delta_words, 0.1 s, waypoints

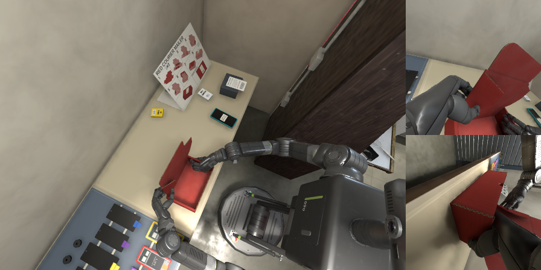R -18 971 254, -73 56 40, -44 6 -90, 4, tips 13 38 123, 24 57 125, 5 56 124, -11 55 121, -27 56 110. L -131 871 100, 37 47 80, 91 -1 -41, 17, tips 14 -34 123, 21 -64 125, 4 -68 125, -12 -63 122, -28 -65 109. Base. Camera 1873, 2 92 39, 100 -2 0

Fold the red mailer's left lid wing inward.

R right 2 down 10 tipright 1 close 4t509535481i495479490m500493496r500499500l500501500 L left 2 down 3 near 1 ccw 1 close 3t501498500i500502500m500501500r500501500l500499500 B500500500
